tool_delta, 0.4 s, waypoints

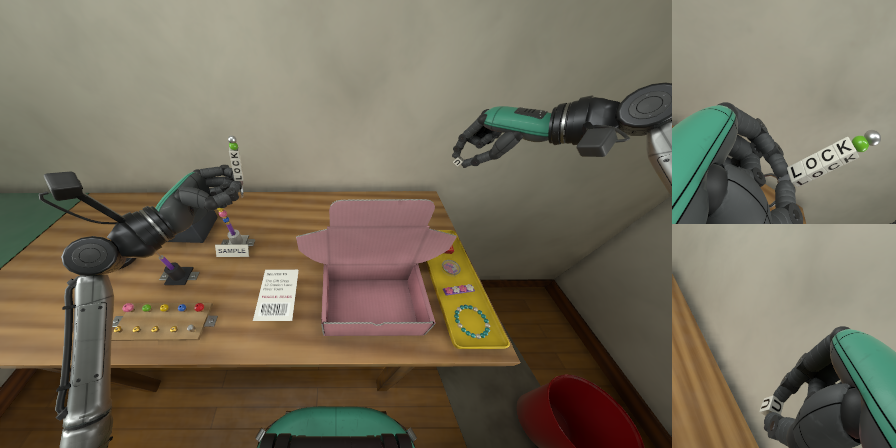R 261 243 416, -30 90 30, -64 -43 64, 3, tips 15 35 124, 16 59 125, 7 45 64, -10 42 57, -22 41 52. L -164 240 328, 97 1 26, 26 -1 -97, 0, tips 18 -36 106, 19 -56 108, 6 -44 66, -10 -42 59, -21 -40 54. Base. Head 0 38. Camera 1280, 0 73 68, 100 0 0

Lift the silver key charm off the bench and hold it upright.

R502502500500500500497t501506498i501494498m500500500r500499500l501499501 L500499497500500500500t500497498i501503498m500500500r500500500l500500500 B504545510
